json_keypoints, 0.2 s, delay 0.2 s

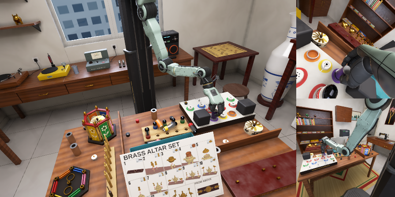R 717 46 121, 1 1 -100, 96 -28 0, 31, tips 18 31 148, 32 79 150, 8 81 149, -13 51 67. Base. Camera 1174 -711 818, -71 42 -56, 56 82 -10
{"arm": {"points": [716.3, 44.7, 240.8, 692.7, 53.2, 120.8, 741.2, 38.9, 120.9], "thumb": [17.8, 30.6, 148.3], "index": [31.6, 79.1, 149.5], "middle": [8.0, 81.2, 149.5], "ring": [-13.5, 51.3, 67.0]}, "base": [0.0, 0.0, 0.000]}

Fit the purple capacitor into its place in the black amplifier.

{"arm": {"points": [705.1, 31.6, 281.7, 672.7, 43.5, 161.7, 737.9, 21.7, 161.6], "thumb": [18.8, 21.6, 148.3], "index": [30.5, 89.4, 149.4], "middle": [8.0, 89.6, 149.4], "ring": [-13.4, 49.7, 74.5]}}
